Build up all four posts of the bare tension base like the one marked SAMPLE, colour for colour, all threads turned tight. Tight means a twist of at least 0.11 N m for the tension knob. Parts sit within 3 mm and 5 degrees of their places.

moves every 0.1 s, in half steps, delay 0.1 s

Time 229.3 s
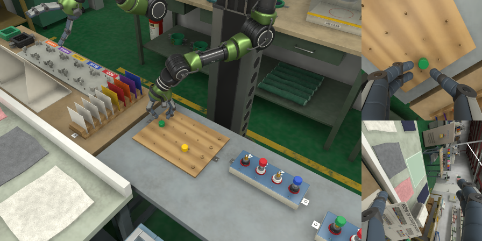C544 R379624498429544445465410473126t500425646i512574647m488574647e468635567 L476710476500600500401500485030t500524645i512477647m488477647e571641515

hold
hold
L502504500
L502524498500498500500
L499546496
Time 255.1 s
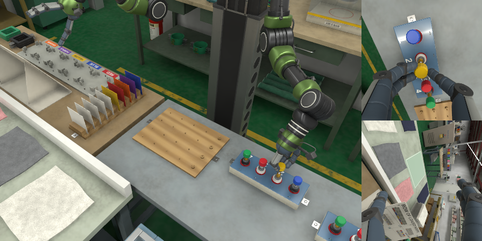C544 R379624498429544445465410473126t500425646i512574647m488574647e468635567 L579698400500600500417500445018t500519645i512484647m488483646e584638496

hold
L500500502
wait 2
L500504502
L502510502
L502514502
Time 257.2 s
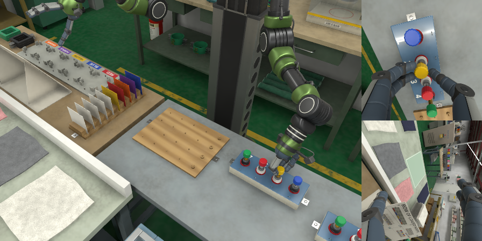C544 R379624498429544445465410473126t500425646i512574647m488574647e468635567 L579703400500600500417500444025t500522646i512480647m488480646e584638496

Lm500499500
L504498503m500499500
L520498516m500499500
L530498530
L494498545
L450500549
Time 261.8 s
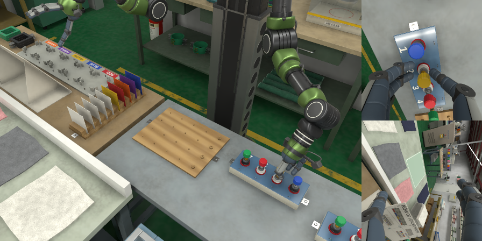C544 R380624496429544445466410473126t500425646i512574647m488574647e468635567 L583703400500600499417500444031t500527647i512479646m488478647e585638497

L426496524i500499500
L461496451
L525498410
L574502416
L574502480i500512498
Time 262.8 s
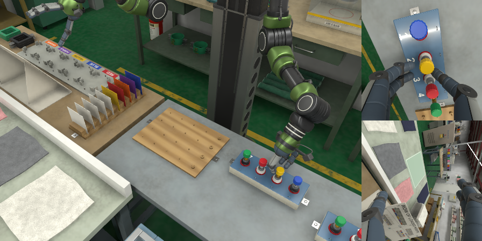C544 R379624498429544445465410473126t500425646i512574647m488574647e468635567 L576703406500600500417500444028t500524646i512479646m488478647e583640502

L525500410
L569502414
L552504467i500512499
L512500517m500507499
L484502548i500502500
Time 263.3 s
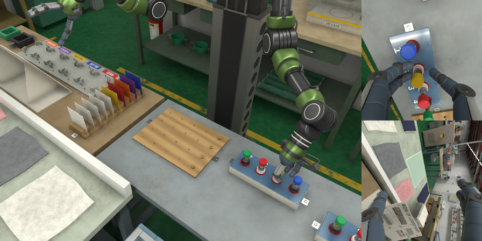C544 R379624497429544445466410473126t500425646i512574647m488574647e467635567 L581704396500600500417500444027t500522646i512479647m488477647e585637491

hold
L491494523i500499500
hold
hold
hold
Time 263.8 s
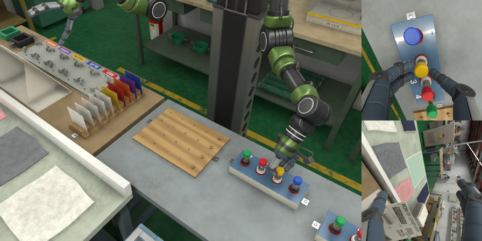C544 R379624498429544445465410473126t500425646i512574647m488574647e468635567 L579703401500600500417500444027t500522646i512479647m488479647e584638496

hold
Lt500495500i500505500m500504500
Lm500505500
Lt500494500i500505500m500505500
Lt500499500i500505500m500505500
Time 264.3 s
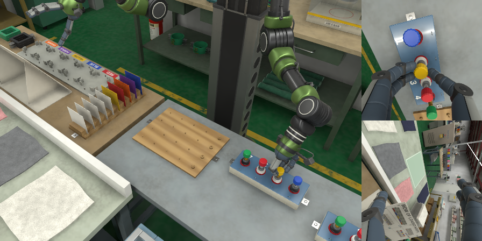C544 R379624498429544445465410473126t500425646i512574647m488574647e468635567 L579703400500600500417500444020t500519646i512483647m488482647e584638496

Lt500498499i500501499m500501499
Lt500491496i500506497m500506497
Lt500483492i500512495m500511495
Lt500479490i500516494m500515494
L500496502500504500500t500480491
L500496502500516500500t500481492m500515495
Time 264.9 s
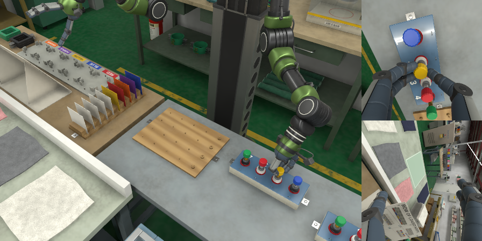C544 R379624498429544445465410473126t500425646i512574647m488574647e468635567 L579704400500600500417500444016t500517644i512484646m488484646e584638496

L501496504500532500500
L501496504500544500500
L501496504500550500500
L501496504500552502500
L501496504500550502500
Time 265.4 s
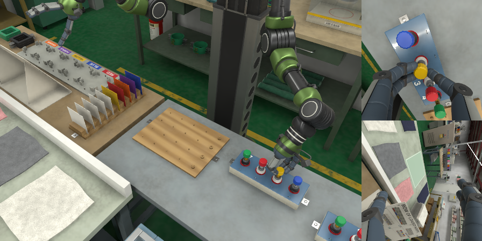C544 R379624498429544445465410473126t500425646i512574647m488574647e468635567 L579704400501600500406501466016t500517645i512484646m488484646e585637491

L501496504500542502500
L501496504500532500500
L500496502500524500500
L501498504500500500500
hold
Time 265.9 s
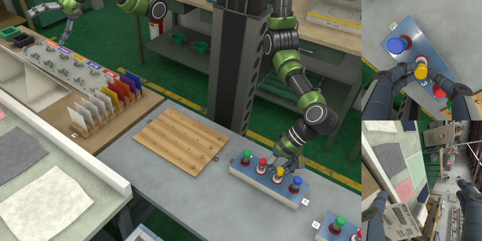C544 R379624498429544445465410473126t500425646i512574647m488574647e468635567 L579704400500600500401500489015t500517645i512485646m488484646e586636488

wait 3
Lt500483493i500513495m500513495
Lt500492497i500506498m500506498
Lt500501500i500499500m500499500
Lt500502500i500498500m500498500
Lt500502500i500497500m500497500
L500498502t500503500i500497500m500496500
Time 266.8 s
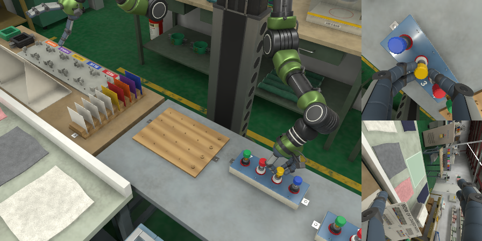C544 R379624498429544445465410473126t500425646i512574647m488574647e468635567 L579704401500600500401500485020t500520645i512483646m488483646e586636488

Lt500509500i500490500m500490500
Lt500510500i500490500
Lt500506500i500493500
hold
hold
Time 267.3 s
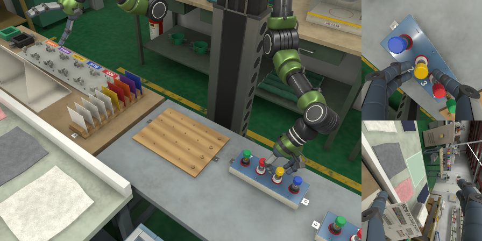C544 R379624498429544445465410473126t500425646i512574647m488574647e468635567 L579704401500600500401500485039t500529645i512472646m488473646e586636488

L500482502
L501458504
L502430514500494500500
L506410529500488500500
L508414549500478500500
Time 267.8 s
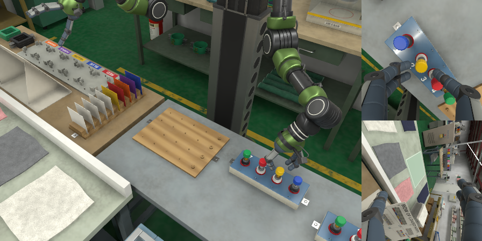C544 R379624498429544445465410473126t500425646i512574647m488574647e468635567 L579695402500600500401500483040t500529645i512472646m488472646e585637491

L511434567500472500500
L512458573500470500500
L511474569500472500500
L509484555500476500500
L507490539500482500500
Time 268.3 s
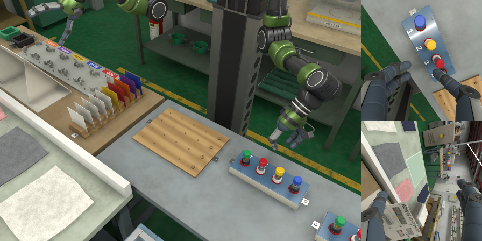C544 R379624498429544445465410473126t500425646i512574647m488574647e468635567 L581685415500600500406500465040t500529645i512472646m488472646e584640506

L505494526
L504496516500494500500
L503498510
hold
hold
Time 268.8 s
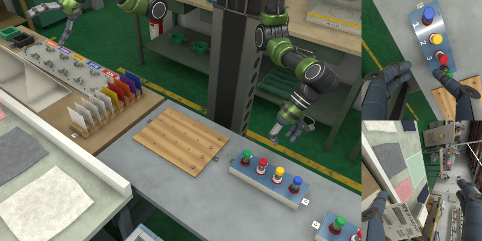C544 R379624498429544445465410473126t500425646i512574647m488574647e468635567 L582685418500600500408500460040t500529645i512472646m488472646e583641510

hold
hold
hold
hold
hold
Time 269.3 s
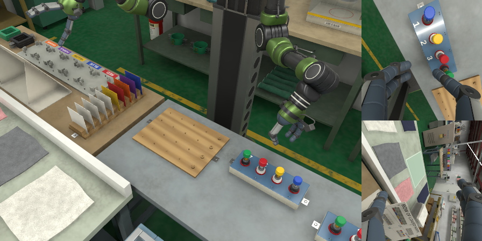C544 R379624498429544445465410473126t500425646i512574647m488574647e468635567 L582685418500600500408500460040t500529645i512472646m488472646e583641510

hold
hold
hold
hold
hold
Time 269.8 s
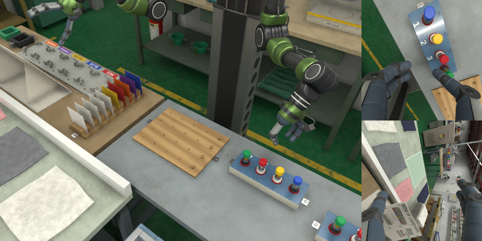C544 R379624498429544445465410473126t500425646i512574647m488574647e468635567 L582685418500600500408500460040t500529645i512472646m488472646e583641510

done
